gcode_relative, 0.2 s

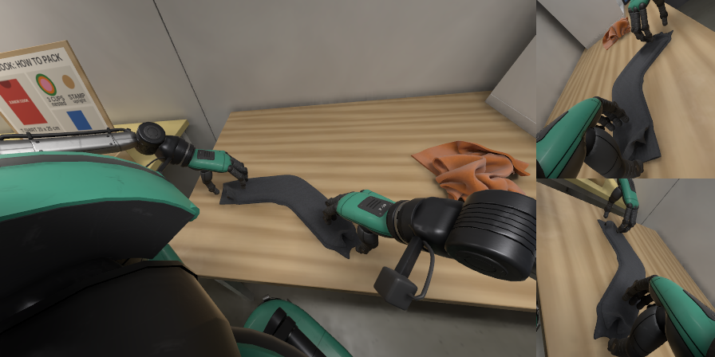R 351 84 836, 2 8 -100, 26 96 8, 63, tips 15 7 124, 21 84 126, 4 85 126, -13 84 122, -28 86 110. L 290 392 832, 4 -5 -100, -78 63 -6, 63, tips 15 -7 124, 21 -84 126, 4 -85 126, -13 -84 122, -28 -86 110. Base. Head 42 39. Camera 157 57 1210, 43 52 -74, 65 -75 -15

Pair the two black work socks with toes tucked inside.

T1 G91 G1 X-2.1 Y-6.5 Z2.8 A0.6 B-0.2 C0.0 S63.6
T1 M100 (little) -0.3 1.2 -0.2
T2 G91 G1 X-2.4 Y4.3 Z3.5 A-0.3 B-0.5 C-7.3 S64.2
T2 M100 (thumb) -0.4 -1.3 0.2
T2 M100 (middle) -0.2 -1.0 -0.6
